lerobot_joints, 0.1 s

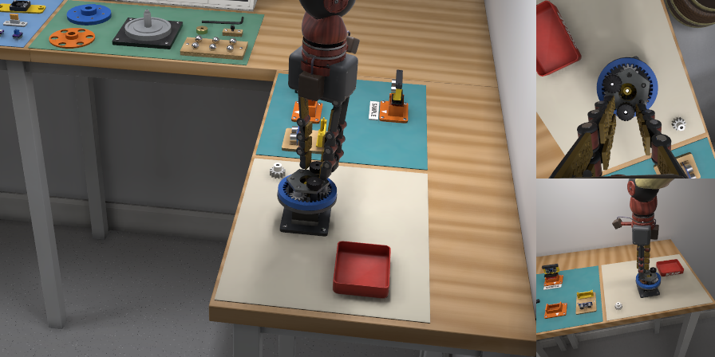R joints -20 43 28 55 0 53 133, 728 252 105, 0 0 -100, -91 40 0, 28. Torso joints 325. Camera 754 -922 849, -7 83 -56, 99 10 2
{"j1.pos": -19.7, "j2.pos": 42.9, "j3.pos": 28.3, "j4.pos": 55.4, "j5.pos": 0.2, "j6.pos": 52.9, "j7.pos": 133.5, "grip.pos": 21, "t1.pos": 325.0}

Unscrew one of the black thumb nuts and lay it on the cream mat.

{"j1.pos": -19.5, "j2.pos": 42.8, "j3.pos": 28.3, "j4.pos": 55.6, "j5.pos": 0.8, "j6.pos": 52.8, "j7.pos": 143.4, "grip.pos": 11, "t1.pos": 325.0}
